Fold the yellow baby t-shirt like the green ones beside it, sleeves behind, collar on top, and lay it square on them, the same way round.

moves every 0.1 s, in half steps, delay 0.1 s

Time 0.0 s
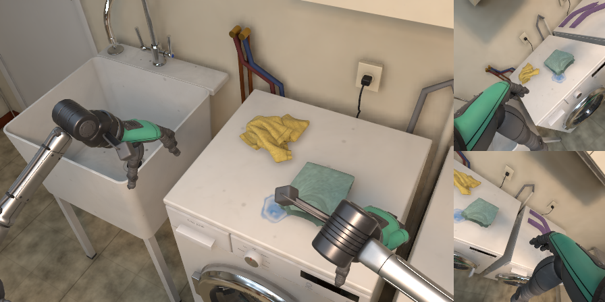C545 R540667346500600499568501573096t515488623i521606624m504606625r487607622l472604602e580634265 L448668404500600500432500426096t515512623i521394624m504394625r487393622l472396602e384657330

hold
B501503501
B504509504
B509518507
B514528510
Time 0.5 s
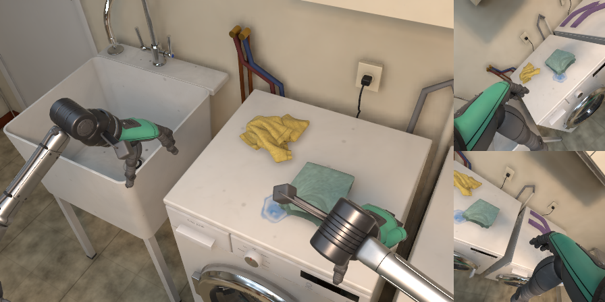C545 R538666349499600500568501574096t515488623i521606624m504606625r487607622l472604602e579634270 L446668407499600500433500426096t515512623i521394624m504394625r487393622l472396602e381657333

B518537514
B521545517
B523551519
B525556521
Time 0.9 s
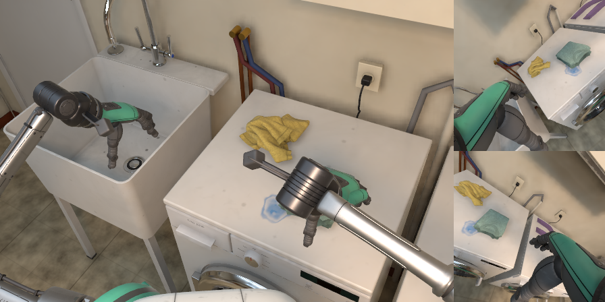C545 R528667368500600499565501576096t515488623i521606624m504606625r487607622l472604602e573634286 L433668422499600500436499423096t515512623i521394624m504394625r487393622l472396602e374657342

B527560523
B528562524
B528562524
B528562523
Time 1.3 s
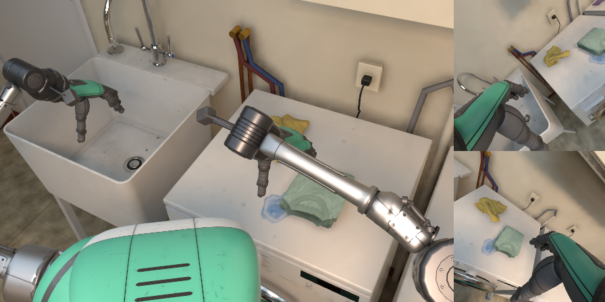C545 R506667401500600499558501581096t515488623i521606624m504606625r487607622l472604602e556634326 L407669447500600500442499418096t515512623i521394624m504394625r487393622l472396602e352657365

B528560522
B526556521
L501498497 B523550520
B520544517
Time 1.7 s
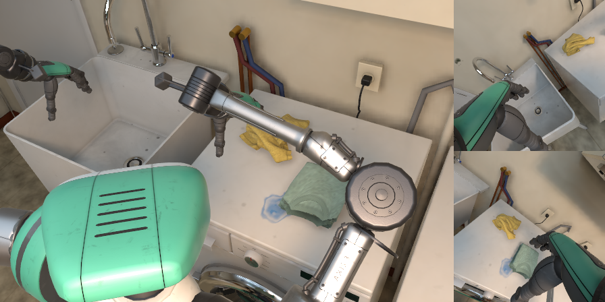C545 R488667424500600499554501584096t515488623i521606624m504606625r487607622l472604602e544634349 L387669465500600499447499415096t515512623i521394624m504394625r487393622l472396602e339657378

B517537514
B513529511
B509520508
B505510504
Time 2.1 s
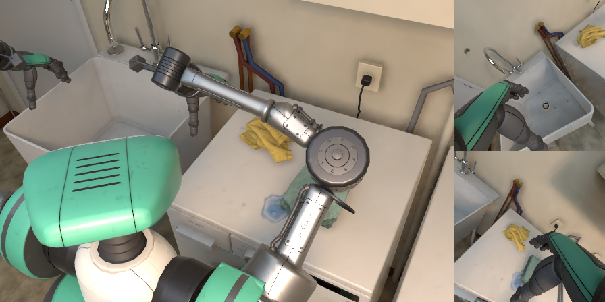C545 R474667440500600499550501587096t515488623i521606624m504606625r487607622l472604602e532634370 L371669477500600499451499413096t515512623i521394624m504394625r487393622l472396602e326657389

hold
hold
hold
hold
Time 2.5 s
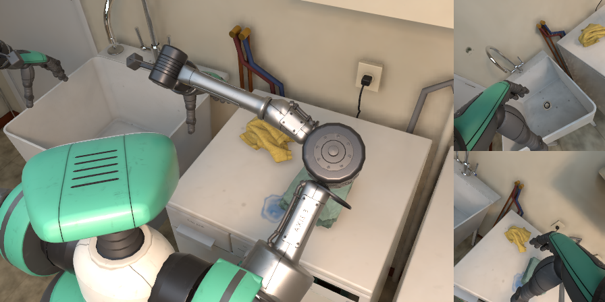C545 R475666440500600499550501587096t515488623i521606624m504606625r487607622l472604602e532634371 L372668476500600500451500413096t515512623i521394624m504394625r487393622l472396602e325657389

hold
R516514513500498500500t500501500i500499500r500499500l500499500 L524512506500506500500t500499500i500501500r500501500l500501500
R536528520502496499500t500506502i500497501m500498500r500498500l500498501 L552520507500512500500t500494502i500503501m500502500r500503500l500502501
R546536525502496499500t500502501i500499501l500499501 L568524508500514500500t500499501i500501501r500502500l500501501
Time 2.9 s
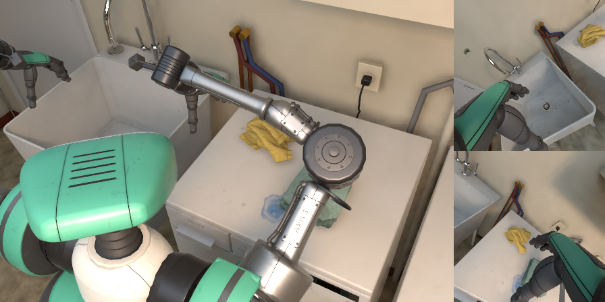C545 R476668442500600499549501587096t515489623i521605625m504606625r487606622l472603603e532635371 L374670477500600500448500414096t515511623i521395624m504394625r487394622l472397603e325657390

R546536525502496499500t500503501i500498501m500499500 L566524511500514500500t500497501i500502501m500501500r500501500
R542536524502496499500r500499500 L562524510500514500500
R540534525504496499500i500498500m500497500r500498500l500499501 L559526509500514500500i500502500m500503500r500503500l500501501
R540534525504494499500t500503501i500499500m500499500r500497500l500499501 L561526508502514499500t500497501i500501500m500501500l500501501
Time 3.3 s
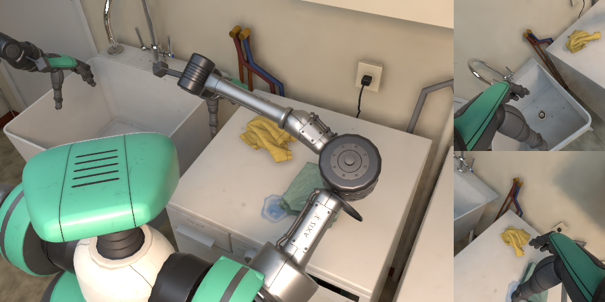C545 R487677448501600501546499589095t515493624i521602626m504604625r488604622l472602604e539641370 L390676480499600499438499421095t515507625i521398626m504396625r488396622l472398604e327660401

R542534524t500511502i500496501m500497500r500497500l500498501 L564524509501512497500t500489502i500504501m500504500r500503500l500502501
R544536526502496499500t500501500i500499500m500499500 L564524509499512498500t500499500i500501500m500501500r500502500
R542534526502496499500t500506501i500495501m500497500r500497500l500499501 L562524510500514500500t500494501i500505501m500503500r500503500l500501501
R542536524502496499500t500495499i500500499r500498500 L562526510500514500500t500505498i500500499m500502500r500502500
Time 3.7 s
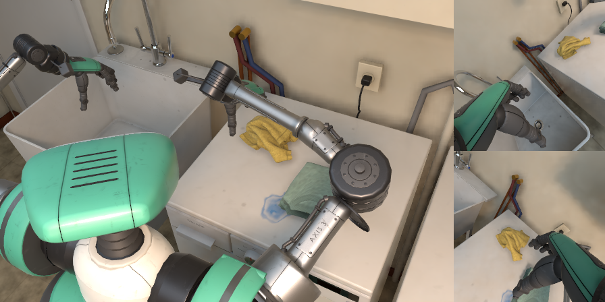C545 R494684453501600502543498590088t515498625i521599626m504602625r488601622l472599605e543645368 L402681482500600499432500427088t515502626i521401626m504399625r488399622l472401605e330662408

R542534524504496499500t500499500i500499500r500497500l500499500 L562524510500514500500t500501500i500501500r500502500l500501500
R542534524504496499500t500511501i500494501m500496500 L562524510500514500500t500490501i500506501m500504500
R542534524502496499500t500500499i500498500m500496500r500498500 L562526510502514499500t500501499i500502500r500503500
R542536524502494499500l500499501 L562526510502514499500t499500500m500501500r500502500l500501501
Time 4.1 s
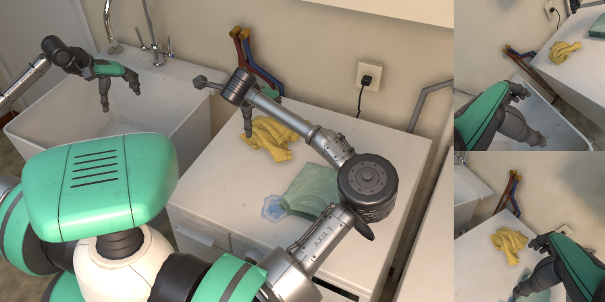C545 R504693460502600504540496592077t515504626i521594627m504597625r488598622l472597605e547652367 L417687485500600500424499435078t515497626i521406627m504403625r488402621l472402605e337670422

R544534524504494499500t500496499i500502499r500498500 L561524508500514500500t500493500i500504500m500503500r500503500
R544534524504496499500t500513501i500493501m500495500r500498500l500498501 L563524508499514498500t500500499i500500499m500502500l500502501
R542534524502496499500t500502500i500498500m500497500r500497500l500501500 L562524510502514499500t500497500i500502500r500502500l500502501
R542534524502496499500t500503500i500498500l500498501 L562524510502514499500t500508498i500499499m500502500
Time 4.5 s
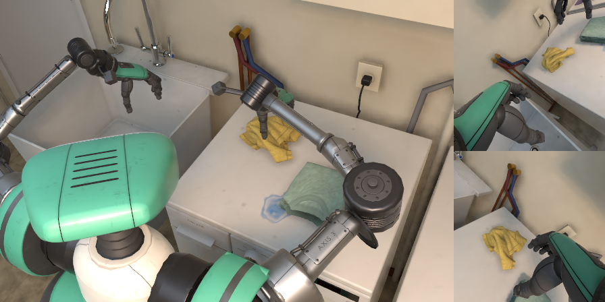C545 R513700465502600505536494593071t515506626i521591626m504593625r488595622l472596606e549656366 L430693487500600500417500444077t515497625i521407626m504405625r488405621l472404607e346677431

R542536524502496499500t500493498i500503499m500499500r500498500l500501500 L562524510500512500500t500502499m500501500r500502500l500502501
R542534526504496499500t500498500i500501500r500498500l500497501 L563524508500512500500t500494500i500504500m500503500r500502500
R542534524504496499500t500510500i500495500m500495500r500497500l500497501 L562524510502514499500t500500499i500502500r500502500
R542534524504496499500t500500499i500500499m500499500 L562526510501514497500t500499500i500502500m500501500r500502500l500501501e547514527
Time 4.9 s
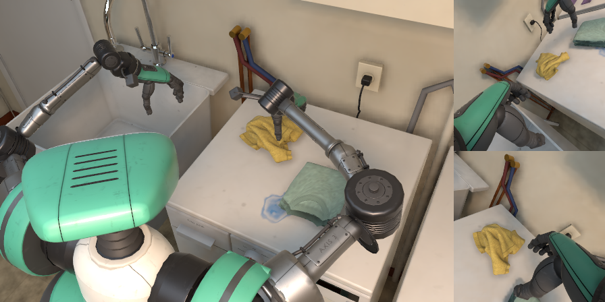C545 R522708471503600507533493594074t515503625i521592626m504592625r488592622l473592608e550661366 L444698490500600500412500452073t515496625i521410625m504408625r488407621l472406607e357683439

R537532522502496499500t500510500i500496500m500497500 L557524508499512498500t500492500i500505500m500503500
R523518515502496499500t500495499i500501500m500501500 L536512505500508500500t500499500i500499500m500501500
Rt500497500 Li500499500m500501500
Rm500501500 Li500497500
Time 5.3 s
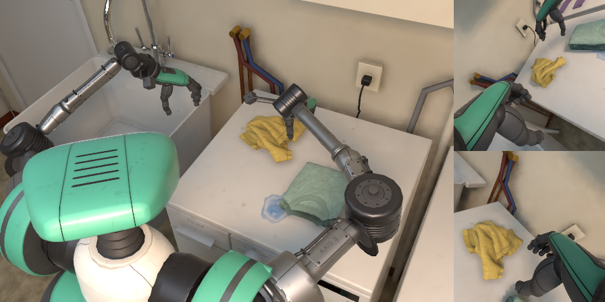C545 R528713474503600508531492595070t515505625i521590626m504591625r488591622l473589609e550664367 L452702491500600499409499458070t515495625i521410625m504409625r488408621l472407608e363684442

R497498499 L497498497
hold
hold
hold
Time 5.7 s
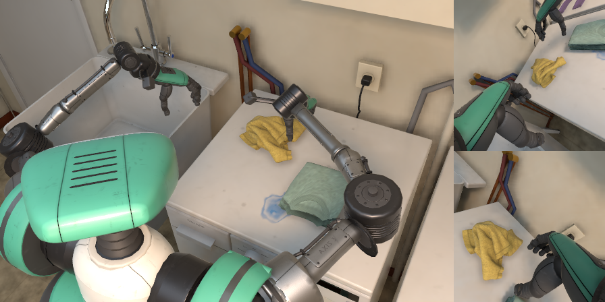C545 R527713474503600508531491595072t515503625i521591626m504591625r488591622l473589609e550664367 L452701491500600500409500458073t515497624i521409625m504409625r488408621l472407608e363684442

B501502500
R499498498 B503505499
B505507499
B505507499
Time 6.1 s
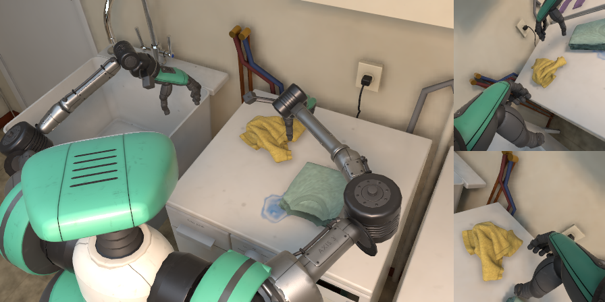C545 R527713476503600508531491595072t515503625i521591626m504591625r488591622l473589609e549664368 L451701492500600500409500458073t515497624i521409625m504409625r488408621l472407608e362684444

B504506500
B503504500
hold
L501498497 B500501500
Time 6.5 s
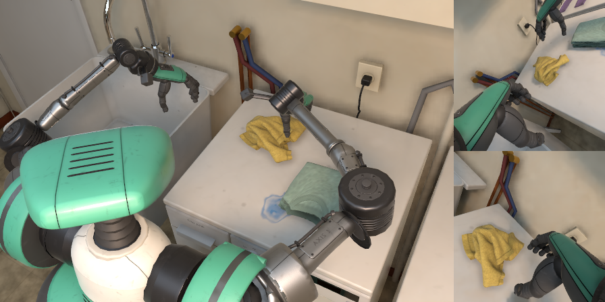C545 R526713478503600508531491595072t515503625i521591626m504591625r488591622l473589609e548664370 L450702495500600499409500458073t515497624i521409625m504409625r488408621l472407608e361684446

hold
B501501500
B502502500
B502503499
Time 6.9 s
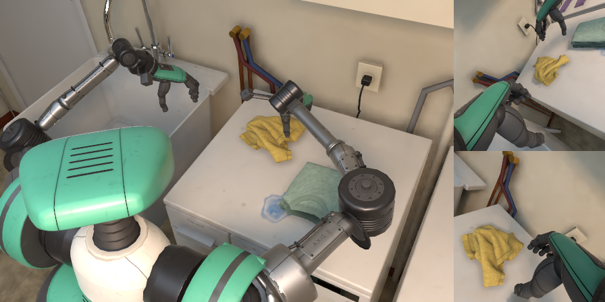C545 R526713478503600508531491595072t515503625i521591626m504591625r488591622l473589609e548664371 L450701495500600500409500458073t515497624i521409625m504409625r488408621l472407608e361684447

B502503499
B502503500
B502503500
B502503500
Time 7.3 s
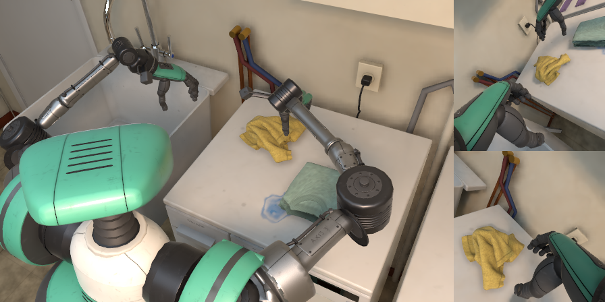C545 R525713480503600508531491595072t515503625i521591626m504591625r488591622l473589609e547664372 L449702496500600499409500458073t515497624i521409625m504409625r488408621l472407608e361684448

B503504500
B503504500
B503505499
B503505499
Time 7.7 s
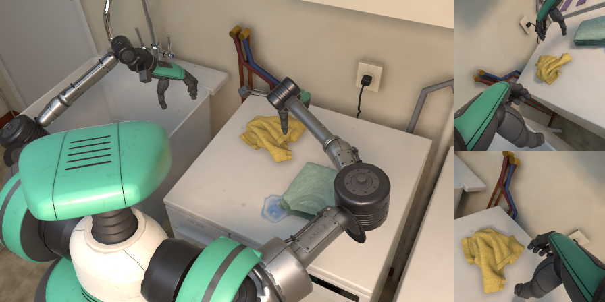C545 R524713481503600508531491595072t515503625i521591626m504591625r488591622l473589609e547664374 L449702498500600499409500458073t515497624i521409625m504409625r488408621l472407608e360684450

B503505499
B503504500
B498496501
B494490503
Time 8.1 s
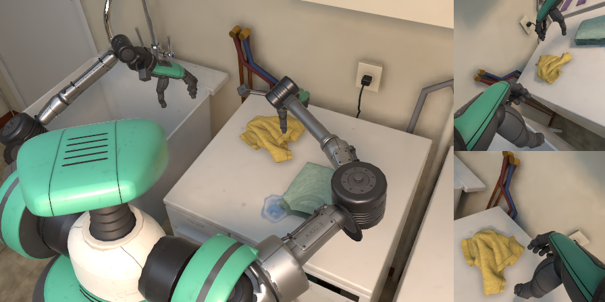C545 R524713482503600508531491595072t515503625i521591626m504591625r488591622l473589609e546664374 L448702499500600499409500458073t515497624i521409625m504409625r488408621l472407608e359684451

B494490502
hold
hold
hold
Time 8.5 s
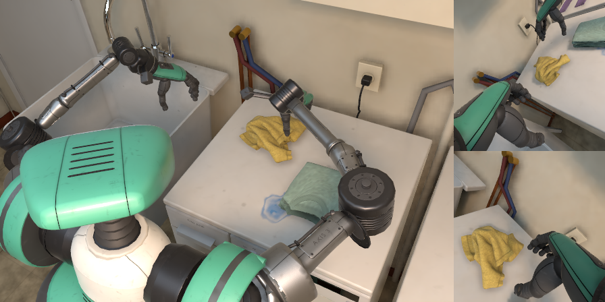C545 R526712479503600508531491595072t515503625i521591626m504591625r488591622l473589609e547664372 L450701496500600500409500458073t515497624i521409625m504409625r488408621l472407608e360684448

hold
hold
hold
hold
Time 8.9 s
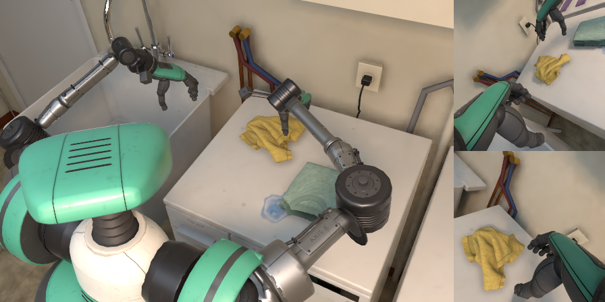C545 R525713480503600508531491595072t515503625i521591626m504591625r488591622l473589609e547664372 L449702496500600499409500458073t515497624i521409625m504409625r488408621l472407608e360684448

hold
hold
hold
hold
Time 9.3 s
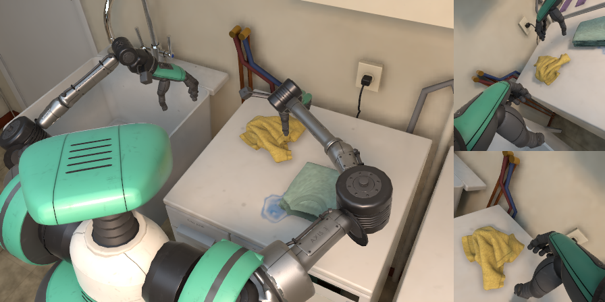C545 R525713480503600508531491595072t515503625i521591626m504591625r488591622l473589609e547664372 L449702496500600499409500458073t515497624i521409625m504409625r488408621l472407608e360684448

hold
hold
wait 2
B499498500
B497496500
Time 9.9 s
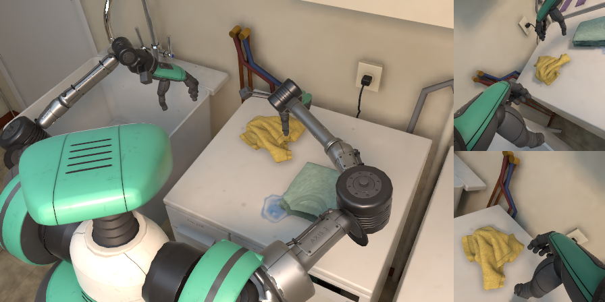C545 R525713479503600508531491595072t515503625i521591626m504591625r488591622l473589609e547664372 L450702496500600499409500458073t515497624i521409625m504409625r488408621l472407608e361684448

B497495500
B498496500
R499502498t500502500i500498500m500498500r500498500l499501500 B501501500
R496516500498496501500t500505500
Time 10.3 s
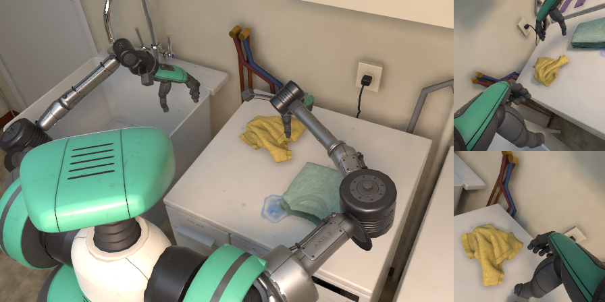C545 R526713477503600509531491595072t515503625i521590626m504591625r488591622l473589609e548664370 L451701494500600500409500458073t515497624i521409625m504409625r488408621l472407608e361684447

R489528500496494500500t500499500i500501500m500499500r500499500l499500500
R488530496496494501500t500503500i500497500m500497500r500497500l500499500
R492526490498494501500t500506500r500495500l500496500
R494528490498494501500t500499500i500501500m500499500r500499500l500498500
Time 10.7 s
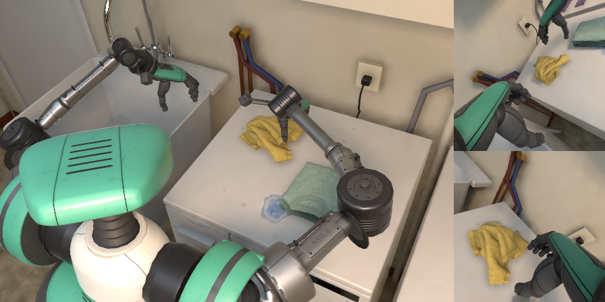C545 R524718478502600506527494596067t515506625i521588626m504588625r488588622l472589609e548666371 L450702496500600499409500458073t515497624i521409625m504409625r488408621l472407608e361684447

R491528493496492501500t500502500i500498500m500495500r500496500l500496500
R490530495496492501500t500503500i500497500r500496500
R492530495496494501500t500503500i500493500m500495500r500495500l500496500
R493528492498494501500t500503500i500496500m500495500r500495500
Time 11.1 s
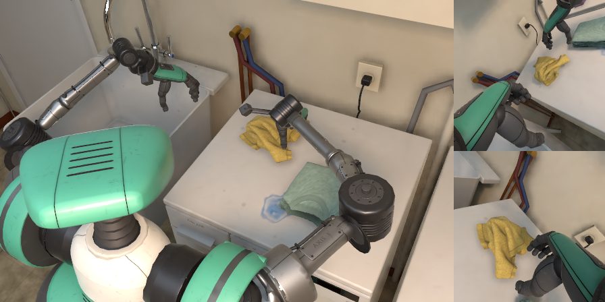C545 R522724476501600504522496597060t515510625i521585626m504583625r488583622l472584609e548668371 L450702495500600499409500458073t515497624i521409625m504409625r488408621l472407608e361684447

R491528493498494501500t500503500i500496500m500495500r500495500l500496500
R491530493496494501500i500496500m500495500
R492530495496492501500t500504500i500496500m500495500r500495500l500495500
R492528495496492501500t500504500i500495500l500497500
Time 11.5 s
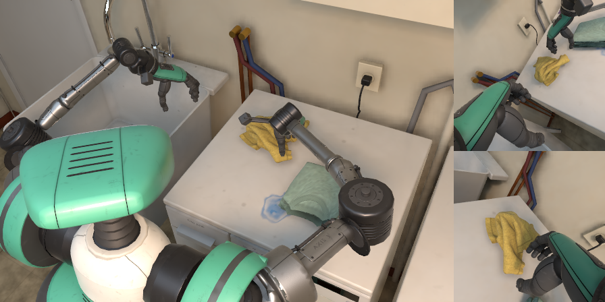C545 R520731474500600502518498598051t515513625i521580626m504577625r488578622l472580609e549671371 L450702495500600500409500458073t515497624i521409625m504409625r488408621l472407608e361684447

R492524495498494501500t500504500i500495500
R494514496t500505500
Rt500509498i500495499m500497499
Rt500502500i500499500m499500500
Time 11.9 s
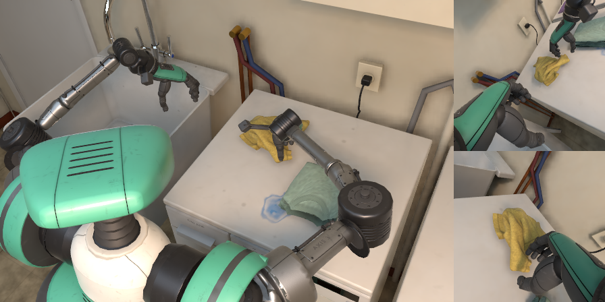C545 R519735473500600500514500599041t515518625i521575626m504575625r488575622l472577609e549673371 L450702495500600499409500458073t515497624i521409625m504409625r488408621l472407608e361684447

hold
Rm500501500
Rt500499500
hold
R499498498
hold
R500498500
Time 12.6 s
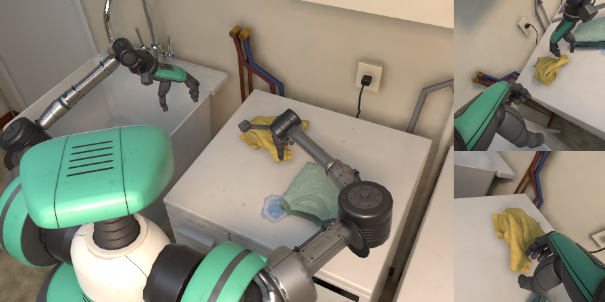C545 R519735473500600500514500599040t515519624i521574626m504574625r488575622l472577609e549673371 L450702495500600499409500458073t515497624i521409625m504409625r488408621l472407608e361684447

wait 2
R500502500
R499508498
R499512498
R500512500
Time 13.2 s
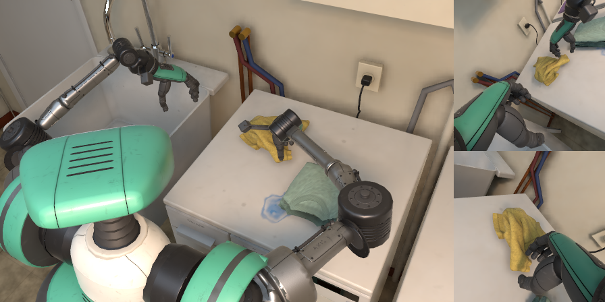C545 R519736473500600500514500599040t515519624i521574626m504574625r488575622l472577609e549673371 L450702495500600499409500458073t515497624i521409625m504409625r488408621l472407608e361684447

R500510500
R499510498
R499512498
R500512500
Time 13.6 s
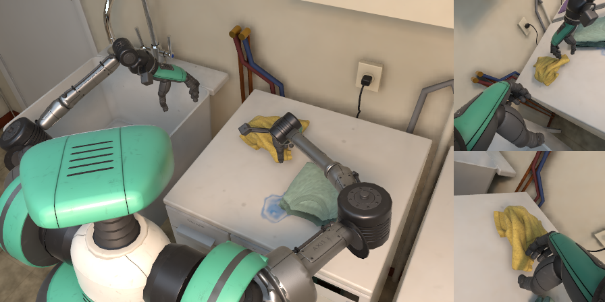C545 R519738473500600500514500599040t515519624i521574626m504574625r488575622l472577609e548675371 L450702495500600499409500458073t515497624i521409625m504409625r488408621l472407608e361684447

R500512500
R500510500
R500510500
R500510500
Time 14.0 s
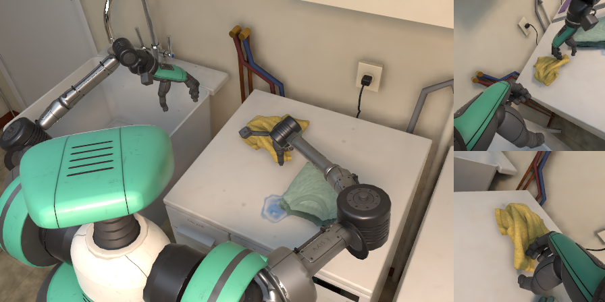C545 R519741473500600500514500599040t515519624i521574626m504574625r488575622l472577609e548676371 L450702495500600499409500458073t515497624i521409625m504409625r488408621l472407608e361684447

R499512498
R499512498
R500512500
R500510500
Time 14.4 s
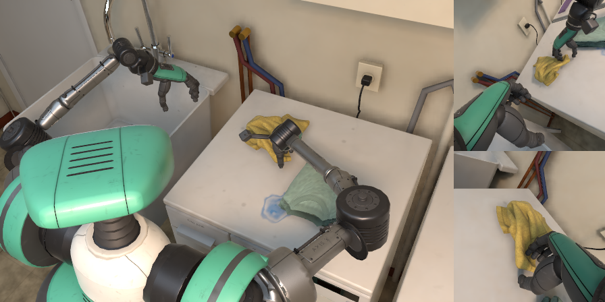C545 R519743473500600500514500599040t515519624i521574626m504574625r488575622l472577609e548677371 L450702495500600499409500458073t515497624i521409625m504409625r488408621l472407608e361684447

R500510500
R500512500
R500500500i500501500
R499498498
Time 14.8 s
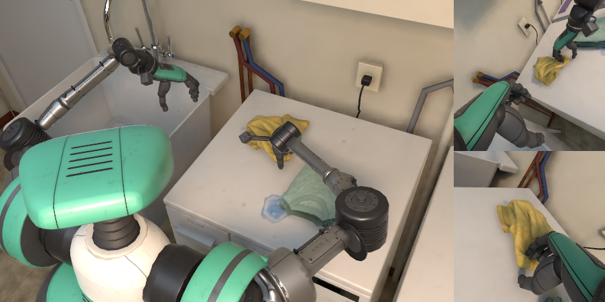C545 R518744473500600501514499599039t515519624i521573625m504574625r488575622l472577609e548677371 L450701495500600500409500458073t515497624i521409625m504409625r488408621l472407608e361684447

hold
Ri501501500
hold
hold
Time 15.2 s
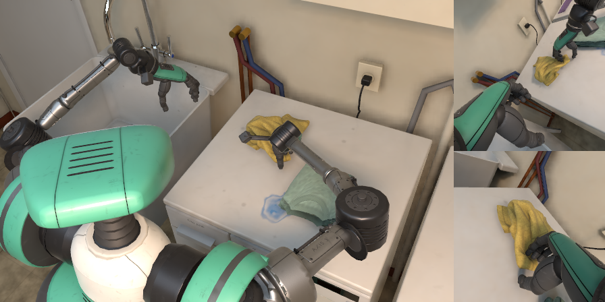C545 R518744473500600501514499599040t515519624i521574625m504574625r488575622l472577609e548677371 L450702495500600499409500458073t515497624i521409625m504409625r488408621l472407608e361684447

hold
R500502500
hold
R499504498
Rt500503500i500498500m500499501r500498500l500498500
Rt500504499m500500501r500494500l500494500
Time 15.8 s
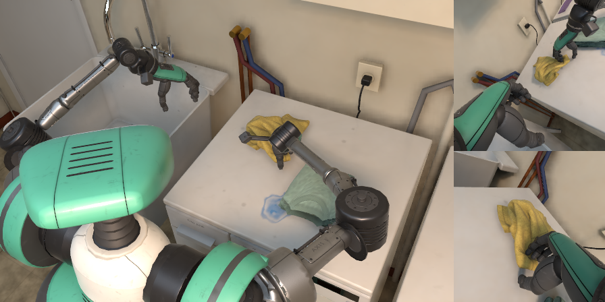C545 R518744473500600501514499599040t515520624i521574625m504574625r488574622l472577609e548677371 L450701495500600500409500458073t515497624i521409625m504409625r488408621l472407608e361684447

R500504500t501512498i499494499m500498500
R502504499497500499500t500502500i500499500m500499500r500498500l500498500
Rt501507499i500495499m500497499r500498500l500497500
Rt500497501i500498500m500497500r499500500l501500500
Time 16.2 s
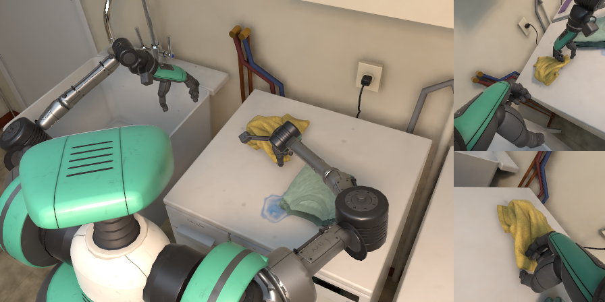C545 R518744473500600500514500599030t515526624i521572625m504572625r488570622l472572609e548677372 L450702495500600500409500458073t515497624i521409625m504409625r488408621l472407608e361684447

Rt500507499i500496500r500497500l500497500
R499504498t499496501i500500501m500500501r500501500l500501500
Rt500502500i500499500m500499500r500498500l500498500
Rt501510498i500494499m500496499r500497500l500497500
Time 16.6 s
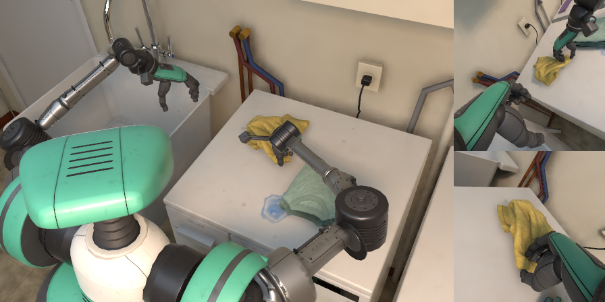C545 R518744473500600500514500599028t515527624i521570625m504570625r488569622l472570609e548677371 L450702495500600500409500458073t515497624i521409625m504409625r488408621l472407608e361684447

R502506499t500499500i500499500m500499500r500498500l500498500
Rt500506498i500495499m500498499r500497500l500497500
Rt501513496i499492498m500496499r500497500l500497500
Rt503525490i499486496m500493498
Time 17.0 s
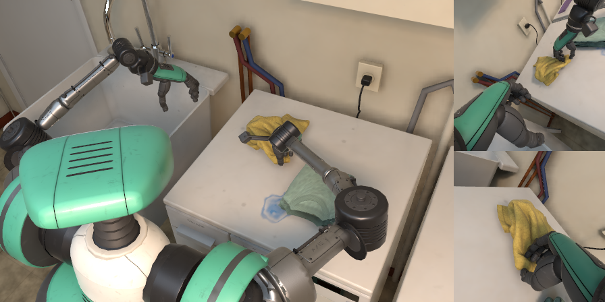C545 R518745473500600500514500599019t515533623i521566624m504567624r488565622l472567609e548677372 L450702495500600500409500458073t515497624i521409625m504409625r488408621l472407608e361684447

Rt503524490i499487496m500493498
Ri500490497m500494499r500498500l500498500
R499502498i500489497m500495499r500497500l500497500
Rt502513494r500497500
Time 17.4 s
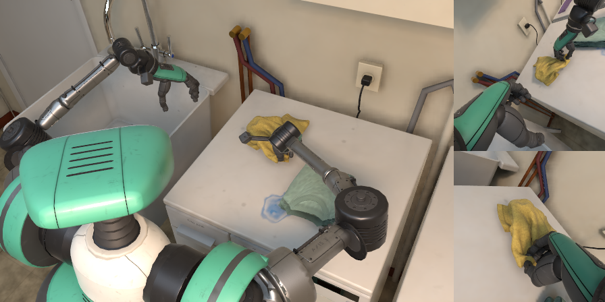C545 R519745473500600500514500599000t517547619i521560623m504560623r488562622l472564609e548677372 L450702495500600500409500458073t515497624i521409625m504409625r488408621l472407608e361684447

R500504500t501511496i500489497r500497500l501497500
Rt500507498i500491498m500498500r500497500l501497500
hold
Rt501510496i499489497m500497500r500498500l500498500
Rt501513494i499487496m500496499r500498500l500498500
